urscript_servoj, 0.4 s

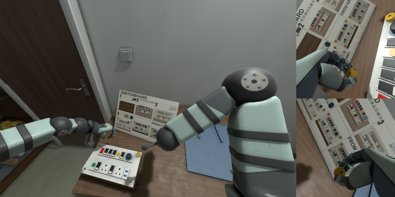R joints 139 20 51 141 67 13 37, 406 -154 914, -1 -1 -100, 96 -27 -1, 17, tips 13 24 104, 20 54 105, 6 54 105, -9 36 47. L joints 119 38 50 102 26 -14 -78, 525 110 889, 0 -1 -100, -51 86 0, 17, tips 12 -24 104, 20 -54 105, 5 -53 105, -9 -36 47. Torso joints 664. Base. Camera 140 -21 1413, 78 -21 -59, -26 -97 0
servoj([2.4303, 0.3459, 0.8929, 2.4668, 1.1636, 0.2265, 0.6444]) # right
rq_move(200) # right
set_thumb([0.013, 0.024, 0.104]) # right
set_index([0.020, 0.054, 0.105]) # right
set_middle([0.006, 0.054, 0.105]) # right
set_ring([-0.009, 0.036, 0.047]) # right
servoj([2.0801, 0.6547, 0.8752, 1.7749, 0.4600, -0.2399, -1.3607]) # left
rq_move(202) # left
set_thumb([0.012, -0.024, 0.104]) # left
set_index([0.020, -0.054, 0.105]) # left
set_middle([0.005, -0.053, 0.105]) # left
set_ring([-0.009, -0.036, 0.047]) # left
set_torso([0.664])
set_base([0.000, 0.000, 0.0000])

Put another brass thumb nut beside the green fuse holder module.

servoj([2.5892, 0.7368, 1.0377, 2.4811, 0.9644, 0.0233, -0.2188]) # right
rq_move(248) # right
set_thumb([0.015, 0.039, 0.100]) # right
set_index([0.019, 0.046, 0.103]) # right
set_middle([0.004, 0.047, 0.103]) # right
servoj([2.0515, 0.5418, 0.7951, 1.5361, 0.3682, -0.6915, -1.7905]) # left
rq_move(249) # left
set_thumb([0.014, -0.039, 0.100]) # left
set_index([0.019, -0.046, 0.102]) # left
set_middle([0.005, -0.047, 0.102]) # left
